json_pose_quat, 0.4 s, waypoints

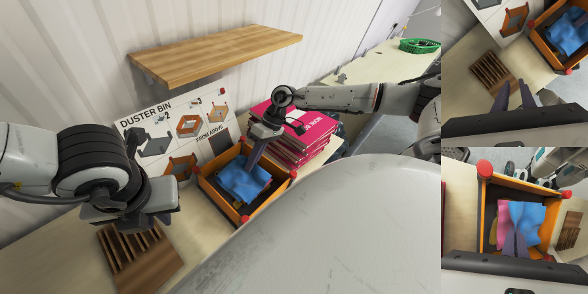R 362 -378 80, -1 41 -91, -2 91 41, 3. L 340 -49 187, 15 -9 -98, -50 -87 0, 26. Base. Head -40 46. Camera 132 -52 582, 53 -45 -72, -64 -77 0
{"right": {"position": [0.362, -0.378, 0.080], "rotation": [0.002, 0.010, -0.978, -0.208], "gripper": 0.003}, "left": {"position": [0.340, -0.049, 0.187], "rotation": [0.023, 0.963, -0.255, 0.084], "gripper": 0.026}, "base": [0.000, 0.000, 0.000], "head": [-0.698, 0.802]}

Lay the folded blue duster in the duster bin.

{"right": {"position": [0.362, -0.378, 0.081], "rotation": [0.002, 0.011, -0.978, -0.208], "gripper": 0.036}, "head": [-0.696, 0.802]}
